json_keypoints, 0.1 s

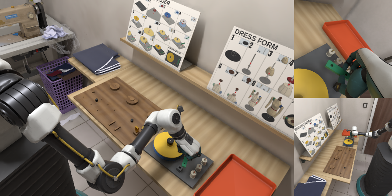R 405 -560 86, 0 -1 -100, 15 -99 1, 6, tips 18 32 107, 18 60 109, 6 45 63, -10 42 56, -22 41 51. Base. Camera -223 -662 919, 67 35 -66, 52 -85 8
{"arm": {"points": [404.9, -559.5, 205.8, 402.8, -547.6, 85.7, 406.7, -573.1, 85.9], "thumb": [17.9, 31.5, 106.8], "index": [18.1, 60.0, 108.6], "middle": [6.4, 44.5, 62.9], "ring": [-10.5, 42.5, 55.9], "little": [-22.2, 41.5, 50.7]}, "base": [0.0, 0.0, 0.000]}

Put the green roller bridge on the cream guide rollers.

{"arm": {"points": [414.5, -591.7, 205.9, 415.2, -584.5, 85.7, 414.7, -604.5, 86.2], "thumb": [17.0, 37.5, 103.8], "index": [20.1, 50.0, 102.6], "middle": [6.4, 44.6, 62.8], "ring": [-10.7, 42.5, 55.8], "little": [-21.8, 41.5, 50.6]}, "base": [0.0, 0.1, 0.000]}
